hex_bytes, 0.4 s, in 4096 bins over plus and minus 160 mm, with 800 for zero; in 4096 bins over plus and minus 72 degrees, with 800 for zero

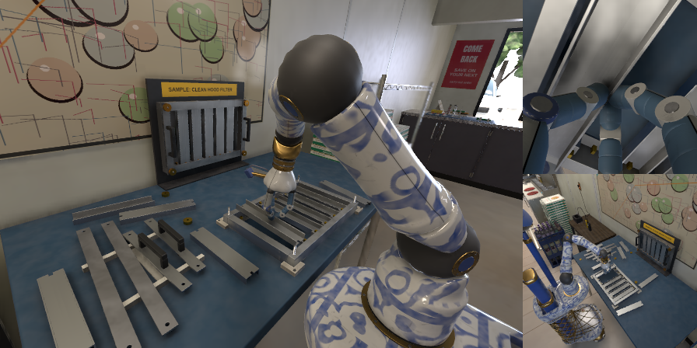R 63 378 594, -7 100 -2, 65 6 75, 0, tips 0 -9 146, 5 4 145, -6 4 145. Base. Camera 1301, 3 39 92, 100 -7 0

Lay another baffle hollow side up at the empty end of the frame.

80780C84B800800800F02800800800800800800800800800800800800
